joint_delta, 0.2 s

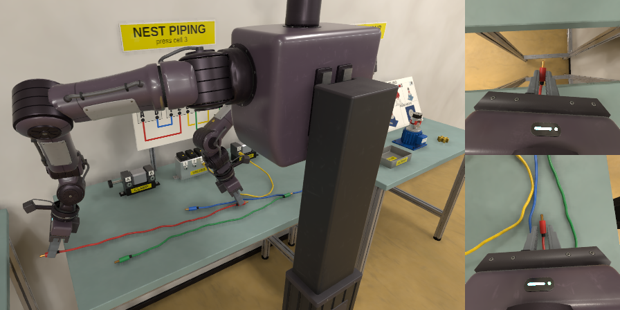R joints 75 -14 -130 76 -75 0 104, 320 -24 28, -7 -40 -91, -99 16 0, 19. L joints 75 71 -123 82 -45 -24 5, 383 580 35, 6 42 -90, 99 -14 0, 12. Torso joints 899. Base. Camera -472 514 702, 75 -48 -46, -54 -84 1

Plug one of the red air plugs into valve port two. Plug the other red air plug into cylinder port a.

R488502490491511492494500 L500501500500501500500488 B500500500
